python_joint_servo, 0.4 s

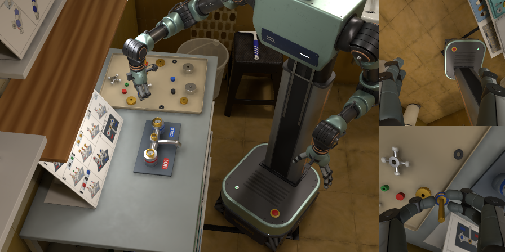R joints 2 50 100 50 -99 -62, 422 -464 933, -1 0 -100, 34 94 0, 16, tips 0 -18 130, 12 14 130, -12 16 131. L joints -32 6 130 6 -98 90, 242 248 842, -1 -2 -100, -7 -100 2, 126, tips 0 75 145, 12 -74 147, -12 -74 147. Torso joints 799. Base. Camera 1268 532 2244, -49 -43 -76, -65 76 -1
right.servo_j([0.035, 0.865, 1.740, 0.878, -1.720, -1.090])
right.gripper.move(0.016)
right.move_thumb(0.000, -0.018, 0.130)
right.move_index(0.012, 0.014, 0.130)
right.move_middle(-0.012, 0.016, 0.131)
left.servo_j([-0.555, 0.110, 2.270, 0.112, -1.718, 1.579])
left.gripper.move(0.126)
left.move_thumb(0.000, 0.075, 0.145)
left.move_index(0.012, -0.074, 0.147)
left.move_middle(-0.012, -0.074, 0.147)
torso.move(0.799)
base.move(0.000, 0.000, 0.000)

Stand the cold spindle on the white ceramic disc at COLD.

right.servo_j([0.193, 0.542, 1.777, 0.576, -1.944, -1.268])
right.gripper.move(0.001)
right.move_thumb(0.000, -0.014, 0.127)
right.move_index(0.012, 0.011, 0.129)
right.move_middle(-0.012, 0.011, 0.128)
